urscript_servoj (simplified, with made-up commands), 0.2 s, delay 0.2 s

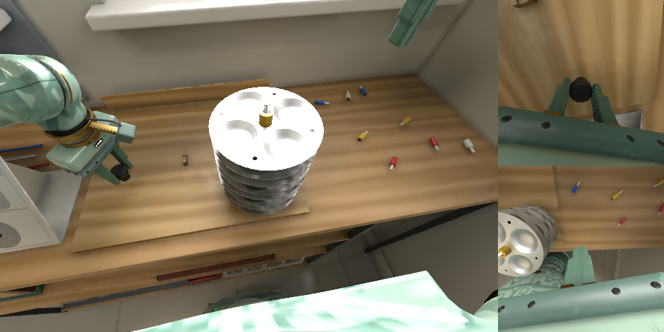R joints 138 53 -92 107 -114 138 -5, 433 -260 312, 0 1 -100, 18 -98 -1, 0. L joints 99 53 -90 119 120 -107 -18, 454 226 65, 1 0 -100, -88 47 -1, 32. Torso joints 238. Base. Camera 179 -11 439, 54 -9 -84, -17 -99 0
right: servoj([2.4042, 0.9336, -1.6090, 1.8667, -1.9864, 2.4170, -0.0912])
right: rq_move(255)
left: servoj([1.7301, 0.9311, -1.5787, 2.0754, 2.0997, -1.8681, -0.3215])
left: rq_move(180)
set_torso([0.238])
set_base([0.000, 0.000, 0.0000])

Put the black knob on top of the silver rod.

left: servoj([1.9709, 0.7725, -1.6179, 2.0661, 2.3479, -1.9330, 0.0612])
left: rq_move(206)
